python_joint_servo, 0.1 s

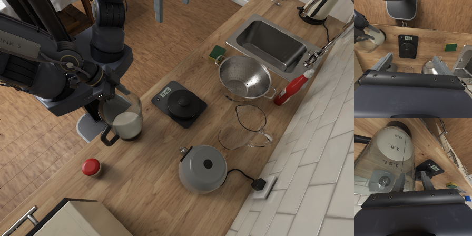R joints -25 13 9 131 -50 19 27, 375 -21 161, 44 33 -84, -71 70 -9, 44. L joints -25 7 -4 76 -19 104 18, 388 207 401, 0 0 -100, 0 100 0, 110. Torso joints 589. Camera 702 -204 732, -22 38 -90, 77 63 8
right.servo_j([-0.440, 0.231, 0.149, 2.294, -0.873, 0.332, 0.474])
right.gripper.move(0.044)
left.servo_j([-0.438, 0.125, -0.067, 1.328, -0.326, 1.809, 0.312])
left.gripper.move(0.110)
torso.move(0.589)

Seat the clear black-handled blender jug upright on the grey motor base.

right.servo_j([-0.435, 0.230, 0.152, 2.294, -0.866, 0.330, 0.467])
right.gripper.move(0.004)
